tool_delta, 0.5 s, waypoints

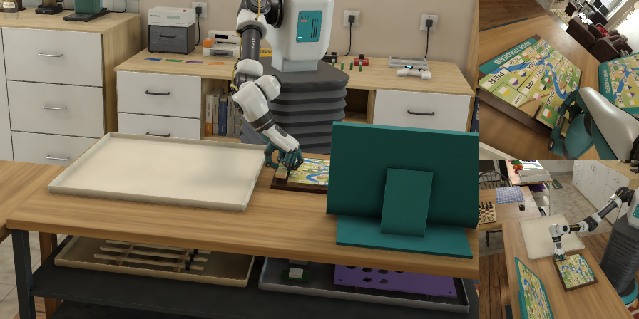R 140 674 1718, -3 100 1, 98 3 -19, 13, tips 18 27 107, 18 65 109, 6 45 63, -10 43 56, -22 42 51. Base. Camera 708, 1 35 94, 100 -3 0

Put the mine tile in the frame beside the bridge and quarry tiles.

R500502505499500497487t500508496i501489494m500500500r500500500l501500500 B500500500
